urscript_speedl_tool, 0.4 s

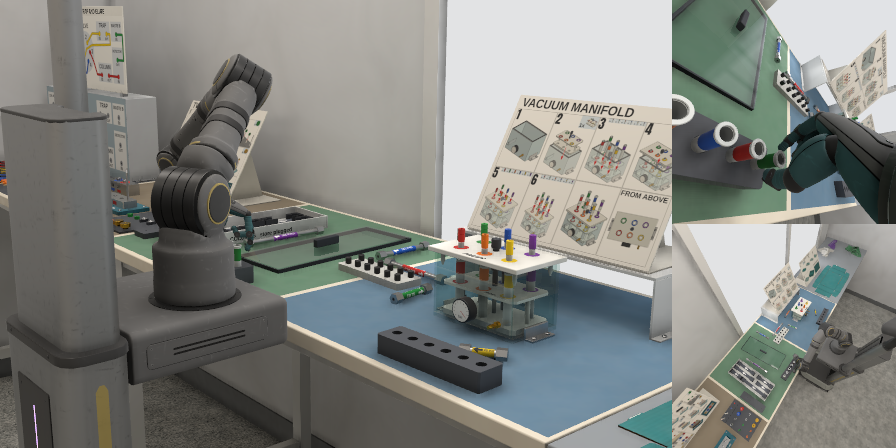R -203 477 1805, 9 97 -23, 99 -5 15, 17, tips 13 19 104, 13 60 105, 6 36 62. Base. Camera 553, 0 23 97, 100 0 0

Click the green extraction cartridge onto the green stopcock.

speedl(in_tool([0.006, 0.001, 0.019, 0.00, 0.00, 0.00]), a=5)
rq_move(203)
set_thumb([0.000, 0.000, 0.000])
set_index([0.000, 0.000, 0.000])
set_middle([0.000, 0.000, 0.000])
set_base([0.000, 0.000, 0.000])
